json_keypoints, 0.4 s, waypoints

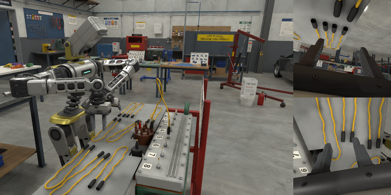R 380 -360 196, 0 0 -100, -99 -11 0, 41. L 234 139 108, -3 72 -69, -100 -4 0, 69. Base. Camera 830 -1159 610, -26 92 -28, 96 27 2
{"right": {"points": [379.7, -359.9, 316.5, 410.0, -356.8, 196.5, 349.5, -363.4, 196.5]}, "left": {"points": [237.6, 52.5, 190.9, 189.6, 137.4, 107.9, 278.7, 141.2, 108.3]}, "base": [0.0, 0.0, 0.000]}

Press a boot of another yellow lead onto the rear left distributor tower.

{"right": {"points": [379.8, -360.4, 316.3, 410.1, -357.2, 196.3, 349.6, -363.9, 196.3]}, "left": {"points": [219.4, 54.8, 158.7, 176.1, 146.8, 81.0, 265.3, 145.7, 81.1]}}
